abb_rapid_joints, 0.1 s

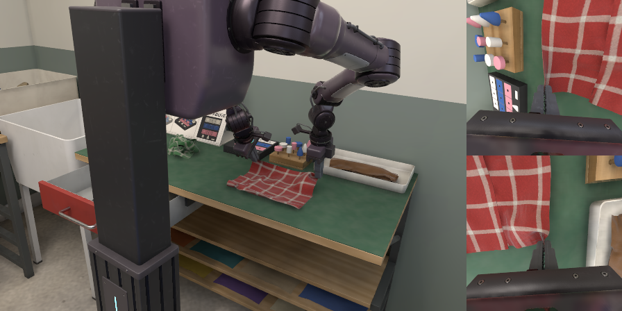R joints 72 21 -105 66 -56 -13 42, 569 -125 873, 17 0 -98, 98 3 17, 2. L joints 70 30 -115 89 -30 -45 46, 550 117 874, 58 2 -82, -81 -3 -58, 2. Torso joints 875. Base. Camera -536 -554 1404, 76 53 -38, 58 -81 2
T_ROB_R: MoveAbsJ [72.4,21.2,-105.3,65.6,-56.0,-13.3,41.9], vmax, fine, tool0;
T_ROB_R: g_MoveTo 1.8;
T_ROB_L: MoveAbsJ [70.3,29.9,-115.1,88.6,-29.8,-45.2,46.3], vmax, fine, tool0;
T_ROB_L: g_MoveTo 1.7;
Set_torso [874.6];
Set_base [0.0,0.0,0.0];

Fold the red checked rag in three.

T_ROB_R: MoveAbsJ [73.4,28.1,-105.4,79.1,-53.7,-21.3,45.4], vmax, fine, tool0;
T_ROB_R: g_MoveTo 0.0;
T_ROB_L: MoveAbsJ [70.9,32.0,-111.8,92.4,-36.2,-44.7,49.0], vmax, fine, tool0;
T_ROB_L: g_MoveTo 0.0;
Set_base [0.0,0.1,0.0];
